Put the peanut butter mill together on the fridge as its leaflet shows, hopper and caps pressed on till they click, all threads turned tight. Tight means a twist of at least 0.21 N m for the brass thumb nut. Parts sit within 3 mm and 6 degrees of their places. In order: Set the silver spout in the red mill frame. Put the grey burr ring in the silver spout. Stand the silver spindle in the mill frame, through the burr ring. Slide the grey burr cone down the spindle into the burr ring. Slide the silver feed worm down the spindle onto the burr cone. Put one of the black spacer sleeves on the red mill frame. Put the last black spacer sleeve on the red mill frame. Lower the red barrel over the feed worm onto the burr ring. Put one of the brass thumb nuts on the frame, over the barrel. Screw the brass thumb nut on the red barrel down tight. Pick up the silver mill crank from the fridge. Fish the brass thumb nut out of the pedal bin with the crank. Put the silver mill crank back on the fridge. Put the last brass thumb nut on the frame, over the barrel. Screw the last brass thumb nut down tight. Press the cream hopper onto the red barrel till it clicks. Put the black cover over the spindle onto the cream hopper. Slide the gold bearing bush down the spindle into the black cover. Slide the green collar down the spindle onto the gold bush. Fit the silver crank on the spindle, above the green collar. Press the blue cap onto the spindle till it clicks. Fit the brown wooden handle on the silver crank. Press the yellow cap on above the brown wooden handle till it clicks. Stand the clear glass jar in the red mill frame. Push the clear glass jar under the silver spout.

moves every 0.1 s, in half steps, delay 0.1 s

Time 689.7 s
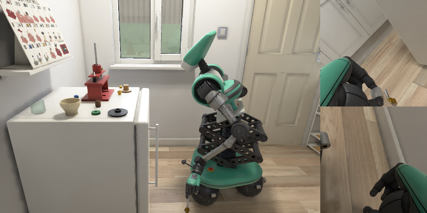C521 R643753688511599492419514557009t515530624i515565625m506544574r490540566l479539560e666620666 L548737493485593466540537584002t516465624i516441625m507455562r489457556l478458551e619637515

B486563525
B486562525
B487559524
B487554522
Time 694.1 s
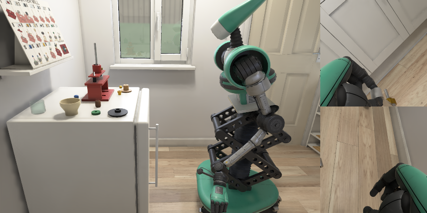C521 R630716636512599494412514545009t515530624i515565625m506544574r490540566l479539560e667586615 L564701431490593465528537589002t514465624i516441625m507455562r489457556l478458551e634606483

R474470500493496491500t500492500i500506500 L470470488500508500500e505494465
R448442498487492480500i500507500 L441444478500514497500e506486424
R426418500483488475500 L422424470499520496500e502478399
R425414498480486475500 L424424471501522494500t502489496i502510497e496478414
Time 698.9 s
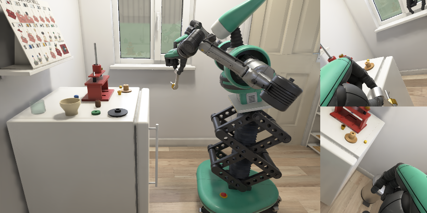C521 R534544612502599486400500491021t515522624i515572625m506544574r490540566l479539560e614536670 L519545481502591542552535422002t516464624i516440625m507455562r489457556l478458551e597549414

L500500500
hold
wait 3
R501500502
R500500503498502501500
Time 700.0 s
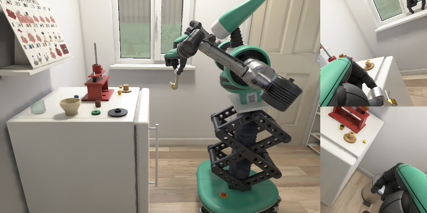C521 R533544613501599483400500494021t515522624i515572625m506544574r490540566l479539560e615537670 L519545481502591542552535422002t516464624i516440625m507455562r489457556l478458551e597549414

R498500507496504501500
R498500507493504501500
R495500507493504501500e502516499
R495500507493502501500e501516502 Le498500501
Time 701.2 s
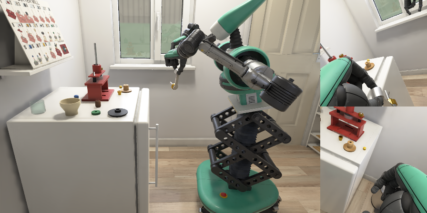C521 R529545611499595468400497495021t515522624i515572625m506544574r490540566l479539560e615540670 L519545481502591542552535422002t516464624i516440625m507455562r489457556l478458551e597549414

R486498473493492501500e493478501
R485498468496492501500e490472497
R487498464497490502500 Lt500490497i502511496
R489496463498490501500
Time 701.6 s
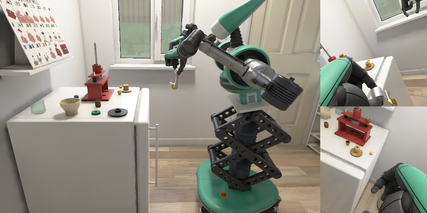C521 R526544604500593464401496489021t515522624i515572625m506544574r490540566l479539560e613535670 L519545481502591542552535422002t516464624i516441625m507455562r489457556l478458551e598548414

R490496462500490500500
R490496462503490500500
R490496462504490502500
R491496463506492501500
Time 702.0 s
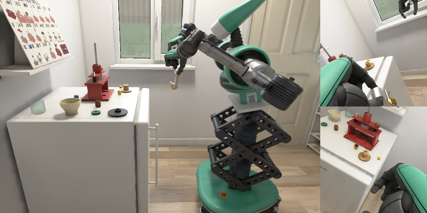C521 R524544597503594466402497482021t515522624i515572625m506544574r490540566l479539560e609528669 L519545481502591542552535422002t515465624i516441625m507455562r489457556l478458551e598548414

R493498465506492501500
R494498467508492501500
R495498471510494503500
R494498474511494501500
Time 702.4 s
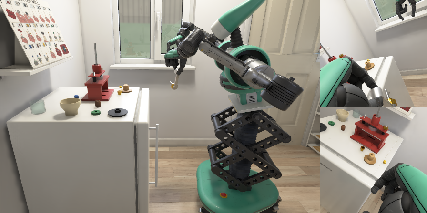C521 R522543591504596472403497477021t515522624i515572625m506544574r490540566l479539560e604520667 L519545481502591542552535422002t515465624i516441625m507455562r489457556l478458551e598548414

R495500478510496500500
R495500481510496500500
R496500485510498503500
R497500490510498503500
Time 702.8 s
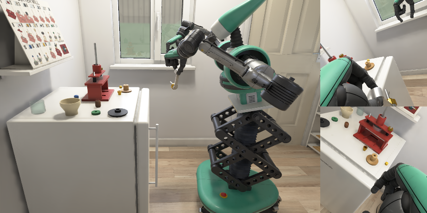C521 R521544587504598479403499474021t515522624i515572625m506544574r490540566l479539560e601514664 L519545481502591542552535422002t515465624i516441625m507455562r489457556l478458551e598548414

R498500491508500501500
R498500494507500499500
R499500496506500501500
R498500497506500501500
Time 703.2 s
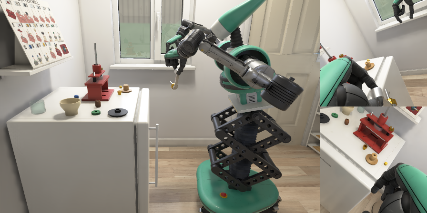C521 R521544586504599484403500474021t515522624i515572625m506544574r490540566l479539560e599511662 L519545481502591542552535422002t515465624i516441625m507455562r489457556l478458551e598548414

hold
R500500500503500500500 Lt502490497i501510497
hold
hold
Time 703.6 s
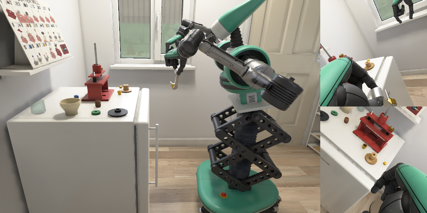C521 R520544586504599487403500474021t515522624i515572625m506544574r490540566l479539560e599510662 L519545481502591542552535422002t516465624i516441625m507455562r489457556l478458551e598548414

hold
hold
B503499499
B508498498
B515495496
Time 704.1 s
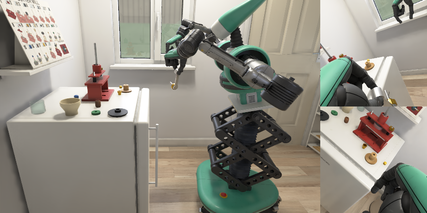C521 R520544586503599487403500474021t515522624i515572625m506544574r490540566l479539560e598510662 L519545481502591542551536422002t516465624i516441625m507455562r489457556l478458551e596548415

B521493495
B527491493
B532489491
B536487490
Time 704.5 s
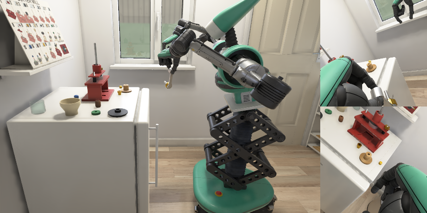C521 R512544592503599487403500476021t515522624i515572625m506544574r490540566l479539560e591510667 L509545487503591542550535421002t516465624i516441625m507455562r489457556l478458551e584548420

R498500501 B540486489
B542486488
B544485488
B544485488
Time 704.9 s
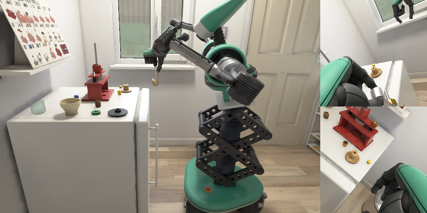C521 R497544604503599486402500479021t515522624i515572625m506544574r490540566l479539560e579510676 L490545500504591542547535419002t516465624i516441625m507455562r489457556l478458551e565548429

B544485488
B542486489
B539487490
B535488491
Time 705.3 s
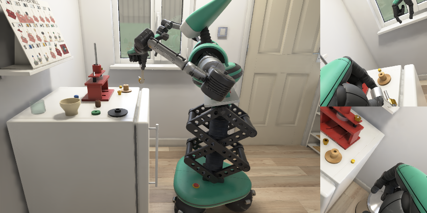C521 R484544615503599486402500482021t515522624i515572625m506544574r490540566l479539560e567510685 L474545511505591542545535418002t516465624i516441625m507455562r489457556l478458551e546548439

B530490491
B525492493
B519494495
B513496497
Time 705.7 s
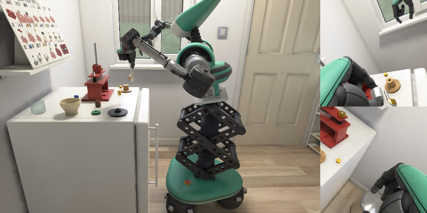C521 R475544624502599486401500484021t515522624i515572625m506544574r490540566l479539560e560510691 L463546520507591542543535417002t516465624i516441625m507455562r489457556l478458551e533548445

hold
hold
hold
hold
